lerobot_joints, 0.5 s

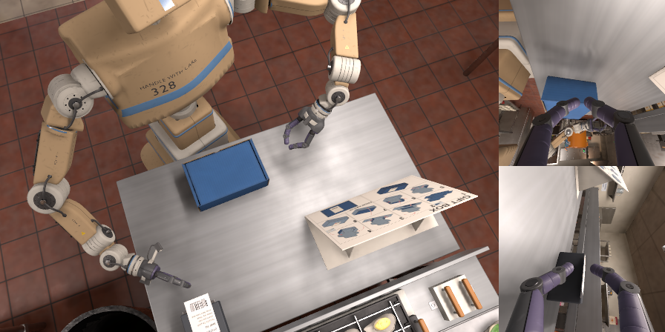R joints 30 52 -63 67 21 28 64, 560 -352 894, 85 52 -9, 7 5 100, 25, tips 0 -21 146, 0 21 146. L joints 88 51 -98 97 -49 25 -37, 411 185 941, -1 -65 -76, 100 1 -2, 5, tips 0 11 146, 0 -10 147. Torso joints 517. Base. Camera 681 -220 2081, -24 21 -95, 62 78 1
{"right_j1.pos": 29.9, "right_j2.pos": 51.9, "right_j3.pos": -63.4, "right_j4.pos": 66.8, "right_j5.pos": 20.8, "right_j6.pos": 28.5, "right_j7.pos": 64.1, "right_grip.pos": 20, "right_thumb_x.pos": 0.0, "right_thumb_y.pos": -21.0, "right_thumb_z.pos": 146.1, "right_index_x.pos": 0.0, "right_index_y.pos": 20.5, "right_index_z.pos": 146.4, "left_j1.pos": 88.4, "left_j2.pos": 50.8, "left_j3.pos": -98.1, "left_j4.pos": 96.9, "left_j5.pos": -49.2, "left_j6.pos": 24.9, "left_j7.pos": -37.0, "left_grip.pos": 4, "left_thumb_x.pos": 0.0, "left_thumb_y.pos": 11.4, "left_thumb_z.pos": 146.4, "left_index_x.pos": 0.0, "left_index_y.pos": -10.4, "left_index_z.pos": 146.8, "t1.pos": 516.9, "forward.pos": 0.0, "left.pos": 0.0, "turn_left.pos": 0.0}

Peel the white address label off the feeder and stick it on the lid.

{"right_j1.pos": 29.9, "right_j2.pos": 51.8, "right_j3.pos": -63.4, "right_j4.pos": 66.7, "right_j5.pos": 20.8, "right_j6.pos": 28.5, "right_j7.pos": 64.1, "right_grip.pos": 20, "right_thumb_x.pos": 0.0, "right_thumb_y.pos": -20.6, "right_thumb_z.pos": 145.6, "right_index_x.pos": 0.0, "right_index_y.pos": 20.9, "right_index_z.pos": 146.5, "left_j1.pos": 88.4, "left_j2.pos": 50.7, "left_j3.pos": -98.1, "left_j4.pos": 96.6, "left_j5.pos": -49.3, "left_j6.pos": 25.2, "left_j7.pos": -37.0, "left_grip.pos": 4, "left_thumb_x.pos": 0.0, "left_thumb_y.pos": 12.1, "left_thumb_z.pos": 145.8, "left_index_x.pos": 0.0, "left_index_y.pos": -9.8, "left_index_z.pos": 146.6, "t1.pos": 516.9, "forward.pos": 8.3, "left.pos": 2.9, "turn_left.pos": 1.0}
